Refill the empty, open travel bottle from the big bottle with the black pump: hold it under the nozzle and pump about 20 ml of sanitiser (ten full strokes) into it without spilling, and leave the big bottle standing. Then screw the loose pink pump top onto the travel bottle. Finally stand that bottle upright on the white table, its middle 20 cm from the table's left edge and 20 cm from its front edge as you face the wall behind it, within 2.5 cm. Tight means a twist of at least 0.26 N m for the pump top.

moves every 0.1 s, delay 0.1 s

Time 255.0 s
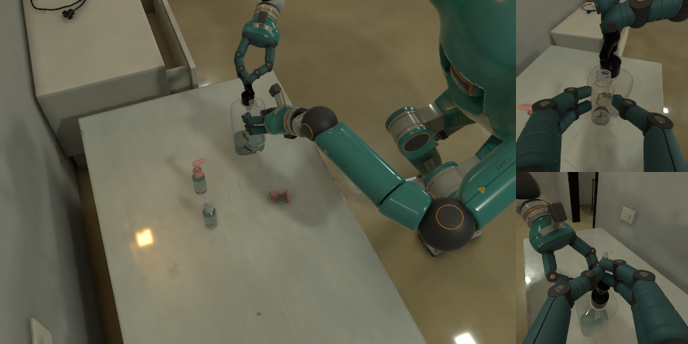C554 R496693457476537410403483519000t500496645i512504646m488505646e552680571 L500712443447559561580509560025t500521645i512479646m488479646e582681353

R500506500e500499500
R500515500
R500519500
R500522500
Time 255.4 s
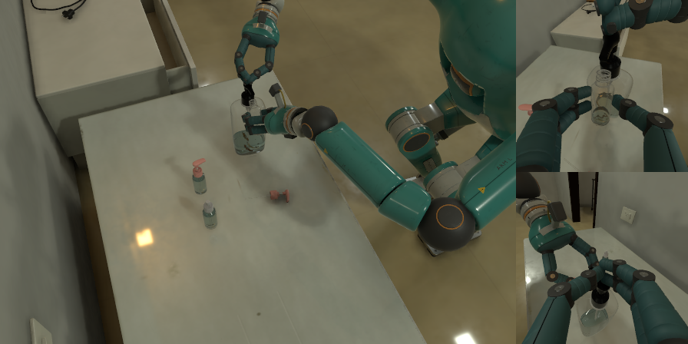C554 R496694457476536410403483519000t500496645i512504646m488504646e552680571 L500712443447559561580509560025t500521645i512479646m488479646e582681353

R500520501
R501515501
R501508501
R501501501
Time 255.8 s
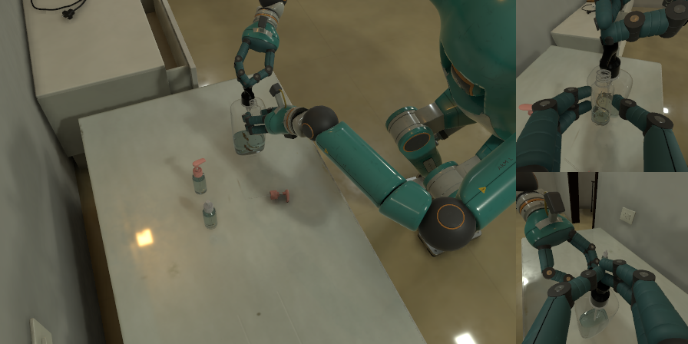C554 R496697457476535410403482519000t500496645i512504646m488505646e553682571 L500712443447559561580510560025t500521645i512479646m488479646e582681353

R501494501
R500491501
R500493501
hold
